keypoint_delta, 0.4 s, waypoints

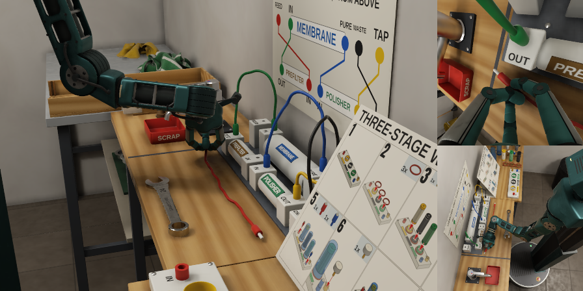R -46 503 1383, 1 86 51, -1 51 -86, 8, tips 0 18 128, 8 5 152, -8 5 151. Base. Camera 538, -1 34 94, 100 3 0

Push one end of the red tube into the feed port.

R463442535478515476489512465t500500500i481489488m517490489 B500500500
